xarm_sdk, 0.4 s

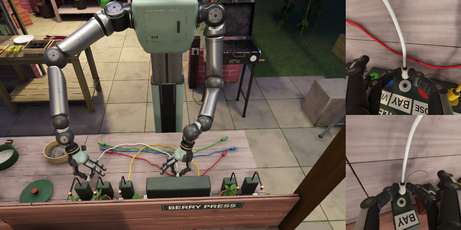R 591 -405 47, 33 30 -90, -14 95 26, 10, tips 0 -16 144, 23 77 146, 0 11 146, -23 80 145. L 591 38 49, 34 -28 -90, 14 96 -25, 9, tips 0 18 144, 23 -77 145, 0 -9 146, -23 -78 145. Base. Camera 1210 1 1037, -73 2 -69, 3 100 -1
right.set_servo_cartesian([590.6, -404.8, 46.7, 163.6, 20.7, -177.5])
right.set_gripper_position(69)
right.move_thumb(0.0, -16.5, 144.4)
right.move_index(23.0, 77.3, 145.5)
right.move_middle(0.0, 11.4, 146.3)
right.move_ring(-23.0, 80.4, 144.6)
left.set_servo_cartesian([591.2, 37.6, 49.5, -164.5, 21.6, 177.6])
left.set_gripper_position(60)
left.move_thumb(0.0, 17.5, 143.6)
left.move_index(23.0, -77.5, 145.2)
left.move_middle(0.0, -9.1, 146.0)
left.move_ring(-23.0, -77.5, 144.7)
base.move(0.0, 0.0, 0.0)

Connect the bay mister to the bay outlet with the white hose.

right.set_servo_cartesian([609.2, -405.4, 52.3, 163.8, 19.3, -178.3])
right.set_gripper_position(0)
right.move_thumb(0.0, -6.0, 140.2)
right.move_index(23.0, 76.4, 145.6)
right.move_middle(0.0, -5.0, 139.0)
right.move_ring(-23.0, 80.8, 144.4)
left.set_servo_cartesian([608.7, 35.7, 53.9, -164.3, 21.2, 178.2])
left.set_gripper_position(0)
left.move_thumb(0.0, -3.3, 133.8)
left.move_index(23.0, -77.1, 145.3)
left.move_middle(0.0, 25.6, 123.1)
left.move_ring(-23.0, -77.6, 144.6)
base.move(0.1, 0.0, 0.0)
